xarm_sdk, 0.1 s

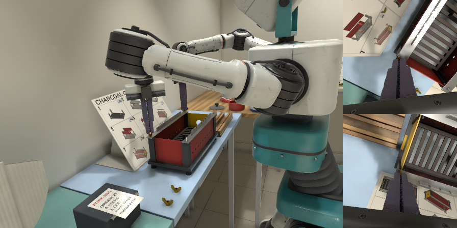R 506 -115 1001, 0 0 -100, -31 95 0, 2. L 462 192 1001, 0 0 -100, -67 -74 0, 2. Base. Camera -52 764 1279, 56 -78 -29, -82 -56 -8
right.set_servo_cartesian([505.9, -115.3, 1001.0, 179.9, -0.2, -162.0])
right.set_gripper_position(16)
left.set_servo_cartesian([462.0, 191.8, 1000.6, 179.9, 0.2, -42.1])
left.set_gripper_position(16)
base.move(0.0, 0.0, 0.0)

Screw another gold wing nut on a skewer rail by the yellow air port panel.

right.set_servo_cartesian([506.9, -115.1, 1000.0, 179.9, -0.1, -162.0])
right.set_gripper_position(275)
left.set_servo_cartesian([461.9, 192.8, 999.6, 180.0, 0.2, -42.1])
left.set_gripper_position(275)
